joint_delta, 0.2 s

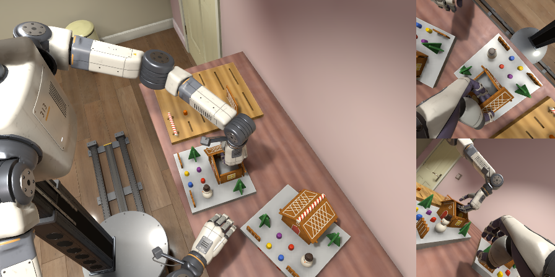R joints -3 51 -26 95 -27 25 66, 490 -228 111, 46 49 -74, 52 53 67, 30, tips 15 24 124, 21 69 126, 4 69 125, -12 70 122, -27 72 109. L joints 67 -2 -85 48 65 -92 -32, 555 38 129, -13 76 -64, -2 64 77, 26, tips 15 -26 124, 23 -67 126, 6 -68 125, -10 -40 66, -21 -39 59. Torso joints 891. Base. Camera 463 -589 1070, 4 59 -81, 98 -16 -7

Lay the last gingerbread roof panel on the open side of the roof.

R500501500501500499501501t500499500i500499500r500501500l500500500 L506499490499511504503499t500500500i500500500m500500500r500500499l500500500 B500500500
